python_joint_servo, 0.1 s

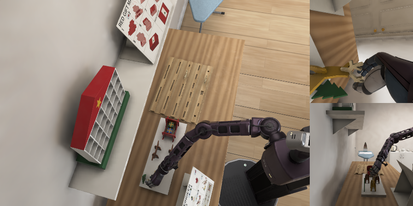R joints 74 26 -115 53 14 -3 33, 696 -153 172, 61 -25 -75, 44 89 6, 22, tips 12 22 104, 18 57 105, 3 57 105, -10 58 103, -23 59 92. Torso joints 852. Base. Camera 613 135 1794, -4 -43 -90, -96 26 -8
arm.servo_j([1.291, 0.453, -2.002, 0.918, 0.250, -0.053, 0.568])
arm.gripper.move(0.022)
arm.move_thumb(0.012, 0.022, 0.104)
arm.move_index(0.018, 0.057, 0.105)
arm.move_middle(0.003, 0.057, 0.105)
arm.move_ring(-0.010, 0.058, 0.103)
arm.move_little(-0.023, 0.059, 0.092)
torso.move(0.852)
base.move(0.000, 0.000, 0.000)

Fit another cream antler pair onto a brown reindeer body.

arm.servo_j([1.383, 0.508, -2.058, 1.062, 0.288, -0.119, 0.585])
arm.move_thumb(0.013, 0.022, 0.104)
arm.move_index(0.018, 0.057, 0.106)
arm.move_ring(-0.010, 0.059, 0.103)
arm.move_little(-0.023, 0.060, 0.092)
